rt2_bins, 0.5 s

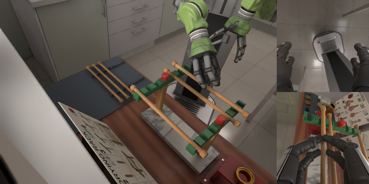R 599 104 247, 56 59 -59, 83 -32 46, 0, tips 18 -7 146, 18 7 145, -18 13 146, -18 -12 147. L 301 96 213, 6 -13 -99, -30 -95 10, 126, tips 18 74 147, 18 -74 147, -18 -74 147, -18 74 147. Base. Camera 1111 96 652, -62 -31 -72, -50 87 5

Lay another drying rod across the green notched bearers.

0 128 126 115 128 128 130 255 128 128 128 128 128 128 128 128 128 128 128 128 128 128 128 128 128 128 0 128 128 128 128 128 128 128 128 128 128 128 128 128 128 128
